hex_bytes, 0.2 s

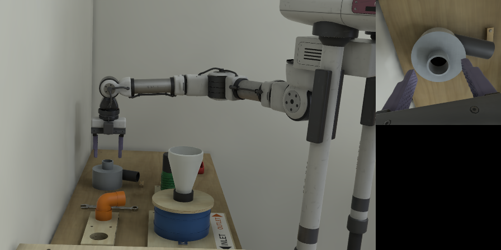R -238 502 1717, 0 100 0, 99 0 13, 68. Base. Camera 613, 1 22 98, 100 -6 0

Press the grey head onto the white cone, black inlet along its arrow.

7F88108E880080080061C800800800
